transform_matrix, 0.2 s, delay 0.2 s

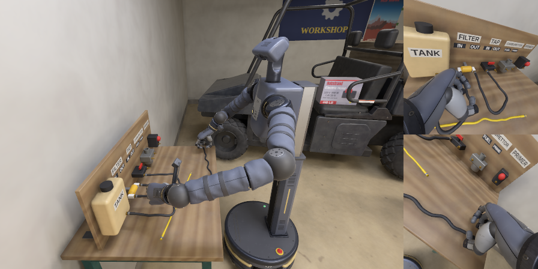R 411 -39 33, 0 5 -100, 99 15 1, 10, tips 17 29 107, 17 65 108, 7 44 74, -10 40 66, -21 39 60. L 567 416 116, -2 -77 -64, -100 3 0, 11, tips 18 -29 107, 17 -66 108, 7 -43 75, -10 -40 66, -21 -39 59. Base. Camera 375 1025 655, 4 -90 -44, -100 -3 -2
right matrix: -0.153 0.988 0.000 0.411 0.987 0.153 0.050 -0.039 0.049 0.008 -0.999 0.033; gripper: 0.010; thumb: 0.017 0.029 0.107; index: 0.017 0.065 0.108; middle: 0.007 0.044 0.074; ring: -0.010 0.040 0.066; little: -0.021 0.039 0.060
left matrix: -0.016 -1.000 -0.024 0.567 -0.643 0.029 -0.765 0.416 0.765 0.004 -0.644 0.116; gripper: 0.011; thumb: 0.018 -0.029 0.107; index: 0.017 -0.066 0.108; middle: 0.007 -0.043 0.075; ring: -0.010 -0.040 0.066; little: -0.021 -0.039 0.059
base: 0.000 0.000 0.000

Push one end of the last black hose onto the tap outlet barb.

right matrix: -0.081 0.996 -0.024 0.410 0.952 0.085 0.296 -0.037 0.296 0.001 -0.955 0.058; gripper: 0.011; index: 0.017 0.066 0.108; little: -0.021 0.039 0.059
left matrix: -0.016 -1.000 -0.024 0.567 -0.644 0.029 -0.765 0.415 0.765 0.003 -0.644 0.116; thumb: 0.018 -0.028 0.106; index: 0.017 -0.065 0.108; middle: 0.006 -0.043 0.075
